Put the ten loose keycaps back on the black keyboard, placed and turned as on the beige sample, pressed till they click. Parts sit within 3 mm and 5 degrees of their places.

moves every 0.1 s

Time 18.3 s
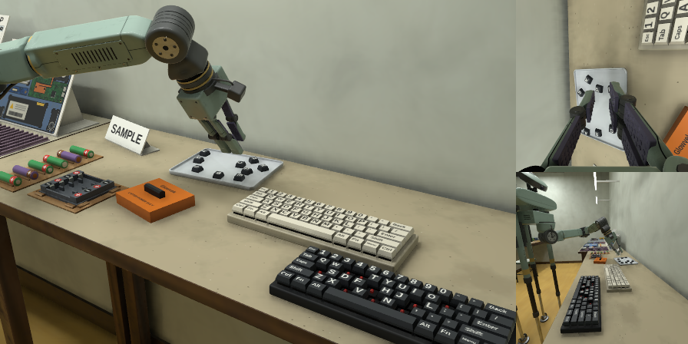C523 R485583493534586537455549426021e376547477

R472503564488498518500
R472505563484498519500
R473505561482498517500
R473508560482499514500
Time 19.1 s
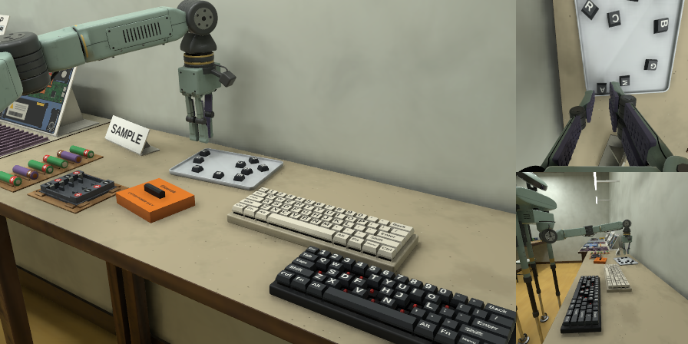C523 R468595532500600499448500415021e395544478

R500519501
R501508500
hold
R500500500500500500500
R500500500
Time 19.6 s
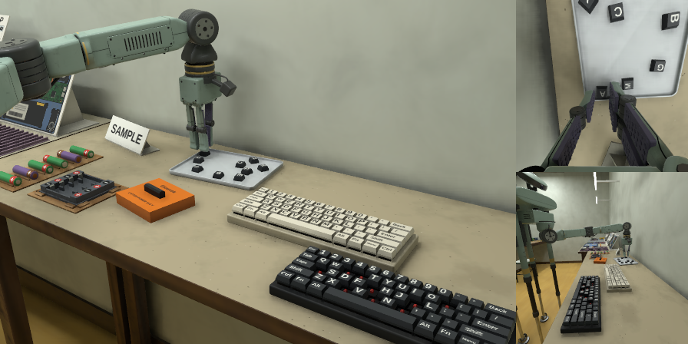C523 R468599532500600500448500415021e395547479

hold
hold
R501504500
R501508500
R500508500
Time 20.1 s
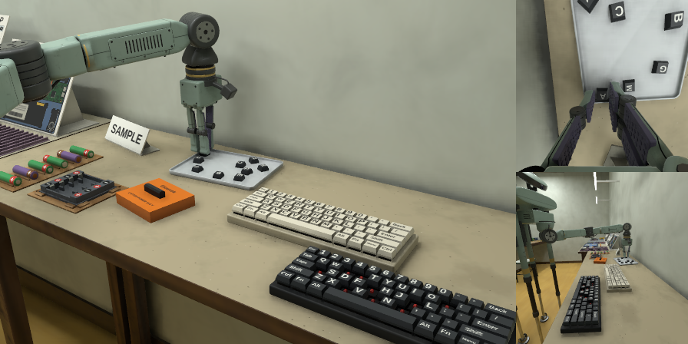C523 R468601532500600500448500415021e396548479

R500505500
hold
R500501500
R500501500500500500487
hold
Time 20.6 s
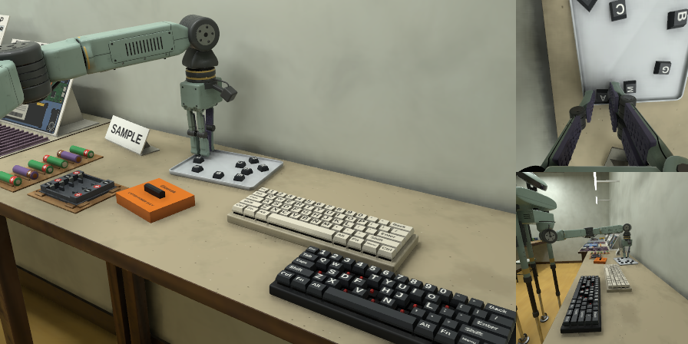C523 R468602532500600500448500415021e396548479

hold
hold
hold
hold
